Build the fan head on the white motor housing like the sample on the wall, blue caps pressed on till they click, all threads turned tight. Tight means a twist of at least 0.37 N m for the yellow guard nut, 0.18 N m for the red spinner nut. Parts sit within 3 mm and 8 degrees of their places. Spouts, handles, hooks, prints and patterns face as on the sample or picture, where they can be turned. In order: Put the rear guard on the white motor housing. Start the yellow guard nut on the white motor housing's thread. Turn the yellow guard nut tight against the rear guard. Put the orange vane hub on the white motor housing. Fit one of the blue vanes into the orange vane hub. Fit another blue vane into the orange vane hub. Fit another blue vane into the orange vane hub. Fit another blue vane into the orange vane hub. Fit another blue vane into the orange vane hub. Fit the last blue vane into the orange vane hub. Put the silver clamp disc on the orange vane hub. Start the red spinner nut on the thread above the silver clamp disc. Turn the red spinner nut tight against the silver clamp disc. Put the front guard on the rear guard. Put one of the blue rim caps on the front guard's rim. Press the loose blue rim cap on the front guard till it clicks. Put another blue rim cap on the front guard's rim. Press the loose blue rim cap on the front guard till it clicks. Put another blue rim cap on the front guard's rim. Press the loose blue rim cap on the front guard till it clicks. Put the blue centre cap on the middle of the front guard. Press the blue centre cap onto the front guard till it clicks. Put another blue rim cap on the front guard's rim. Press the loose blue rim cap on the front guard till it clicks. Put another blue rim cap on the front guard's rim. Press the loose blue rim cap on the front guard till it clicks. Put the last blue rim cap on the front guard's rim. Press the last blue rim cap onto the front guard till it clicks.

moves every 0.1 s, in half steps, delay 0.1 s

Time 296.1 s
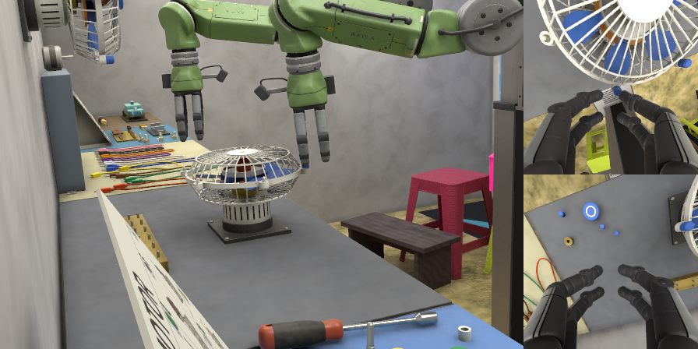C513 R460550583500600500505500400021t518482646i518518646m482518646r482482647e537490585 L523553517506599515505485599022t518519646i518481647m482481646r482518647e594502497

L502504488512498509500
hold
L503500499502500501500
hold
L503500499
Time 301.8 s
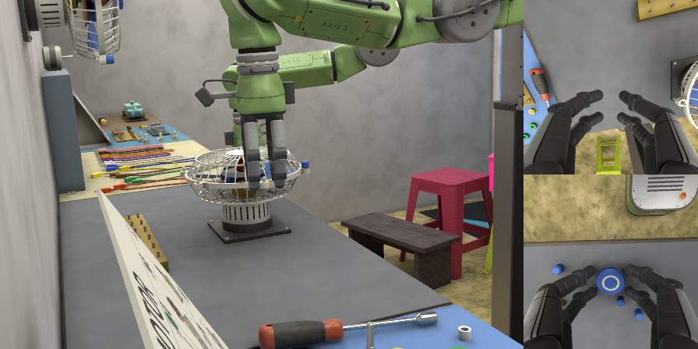C513 R490585597500600501532500405042t518471646i518529646m482529646r482471647e566508589 L501550464500600500490500600022t519519646i518481647m482481646r482518647e576496482

Rt500510500i500489500m500489500r500511500
Rt500502499i500496499m500496499r500504499
Rt500506499i500491498m500490498r500509498
Rt500503500i500501500m500500501r500501500
Rt500503501i500502501m500501501r500499501
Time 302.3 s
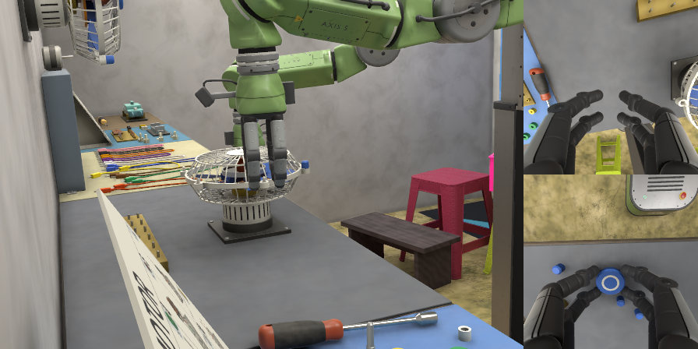C513 R490585597500600501532500405027t518478646i518521645m482522646r482478646e566508589 L501550464500600500490500600022t519519646i518481647m482481646r482518647e576496482

Rt500499500i500499500m500498499r500502499
Rt500502499i500491498m500491497r500508498
Rt500501499i500494498m500492497r500506498
Rt500503499i500495499m500493498r500507498
Rt500504499r500508498
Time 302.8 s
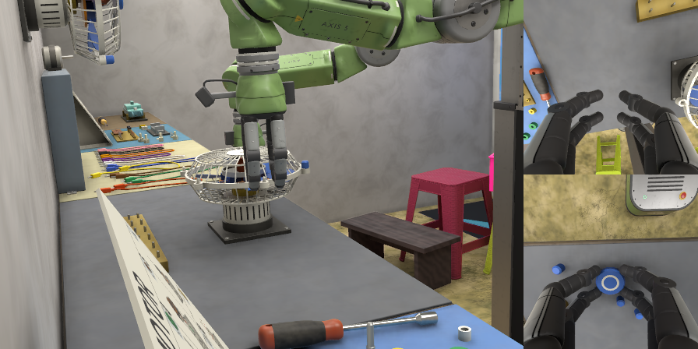C513 R490585597500600501532500405026t518478646i518520646m482521646r482478646e566508589 L501550464500600500490500600022t519519646i518481647m482481646r482518647e576496482

Ri500495499
hold
Ri500494498m500493498
hold
R502488501m500492498r500508498
R502470501t500504499
R501446496500498500500t500504498i500494498r500509497
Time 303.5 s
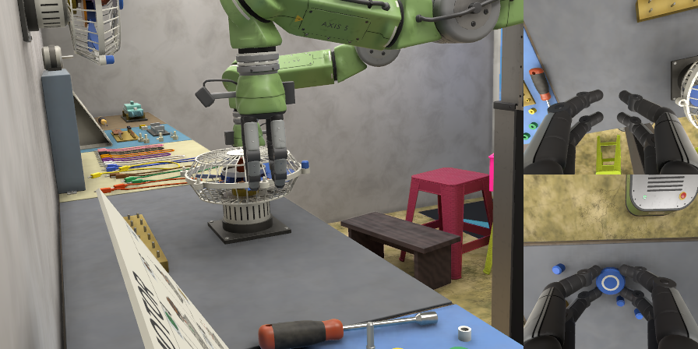C513 R490585597500600500532500405025t518479646i518520646m482521646r482479646e566508589 L501550464500600500490500600022t519519646i518481647m482481646r482518647e576496482

R503424486
R502414467500496500500t500505498i500493498m500491497r500510497
R502416445500492500500i500492498m500490497r500510497
R502418428498488499500
R502420422498488499500e491484484
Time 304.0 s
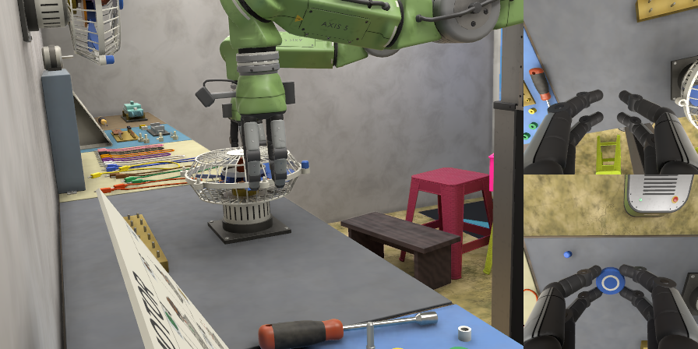C513 R490567591499600501535501406024t518480645i518520646m482520646r482479646e568503587 L501550464500600500490500600022t519519646i518481647m482481646r482518647e576496482

R501420419498488499500e486488482
R502422417501488498500e482488480
R502430413501488498500e477484476
R503446405498486499500
R502464396498486499500
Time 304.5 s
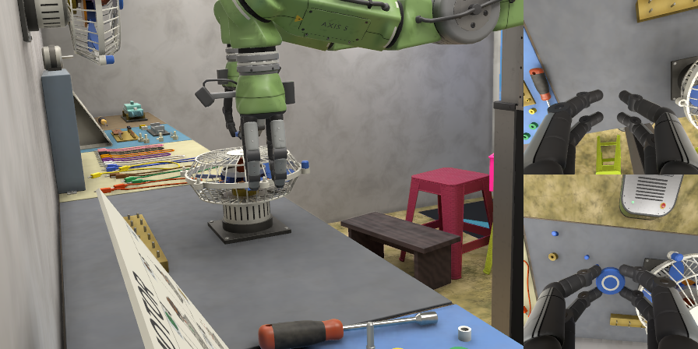C513 R490547570500600501545501411024t518480645i518520646m482520646r482479646e565499583 L501550464500600500490500600022t519519646i518481647m482481646r482518647e576496482

R503478392498484499500
R504484390498484499500
R502484389498484499500e470484456
R503486398498486499500e470482456
R502490411497486501500e475486460
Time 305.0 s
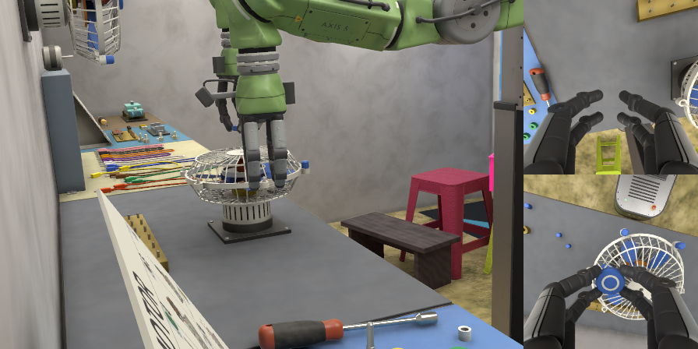C513 R490541542500600501557500418024t518480645i518520646m482520646r482479646e559495573 L501550464500600500490500600022t519519646i518481647m482481646r482518647e576496482

R502500434499490502500e482494469
R501510458499494502500
R503512480
R503508493
R502500501
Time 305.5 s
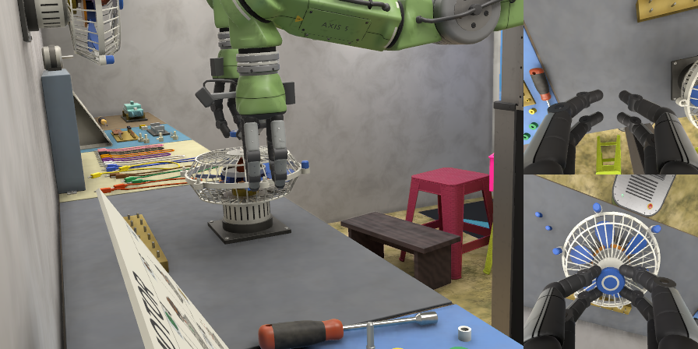C513 R490542527500600501563501422024t518480645i518520646m482520646r482479646e555494566 L501550464500600500490500600022t519519646i518481647m482481646r482518647e576496482

hold
hold
R502500501
hold
R502506501
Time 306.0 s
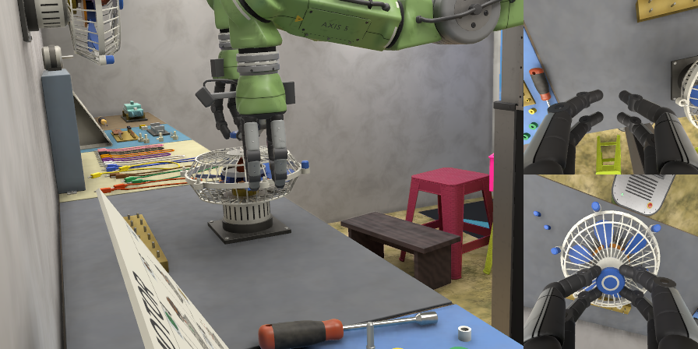C513 R490542527500600500563500422024t518480645i518520646m482520646r482479646e555494566 L501550464500600500490500600022t519519646i518481647m482481646r482518647e576496482

R499514502
R499520502
R500518500
R502520501
R502518501
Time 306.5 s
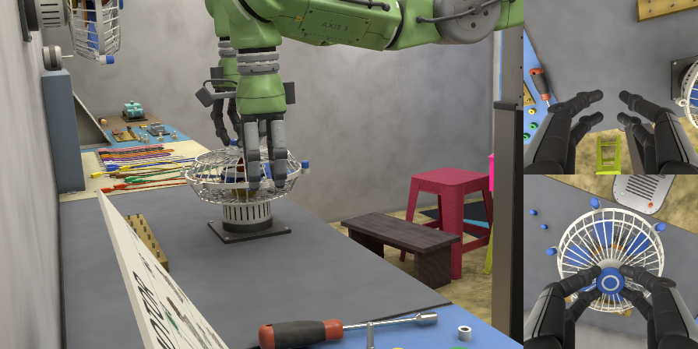C513 R490546527500600500563500422024t518480645i518520646m482520646r482479646e555496566 L501550464500600500490500600022t519519646i518481647m482481646r482518647e576496482

R504512501
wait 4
R501500503
hold
Rr501509498
Rm501490496
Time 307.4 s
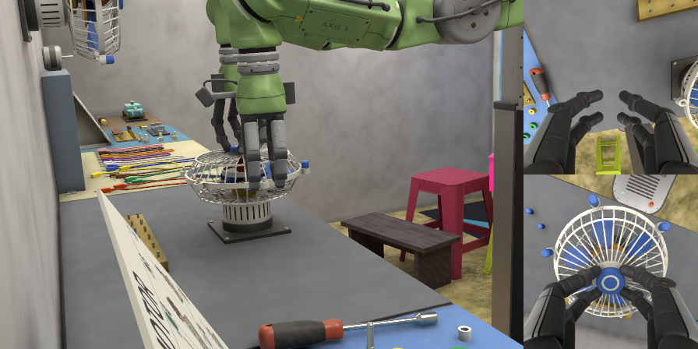C513 R490548527500600500563500422024t518480645i518520646m482520646r482479646e556497566 L501550464500600500490500600022t519519646i518481647m482481646r482518647e576496482

hold
Rt500504499i500494499m500492498r500507499
Rt500501500i500498500m500498500r500502500
Rt500499500i500501500m500501500r500499500
Rt500499500i500501500m500501500r500499500
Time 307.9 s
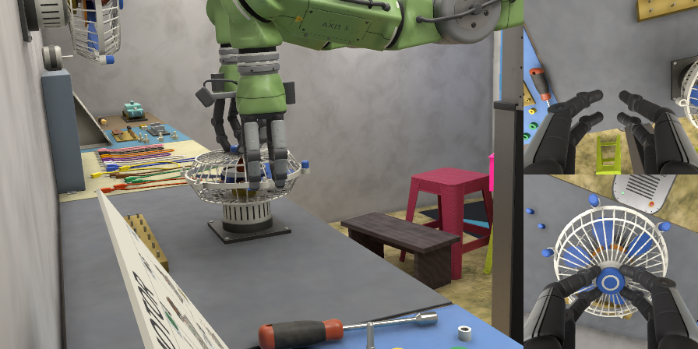C513 R490548527500600500563500422025t518479646i518520646m482521646r482479646e556497566 L501550464500600500490500600022t519519646i518481647m482481646r482518647e576496482

Rt500498500i500502500m500502500r500498500
Rt500498500i500503500m500502500r500497500
Rt500494500i500507500m500506500r500494500
Ri500508500m500508500r500493500
Rt500496501i500509501m500508501r500492501
Rt500498501i500507501m500507501r500493501
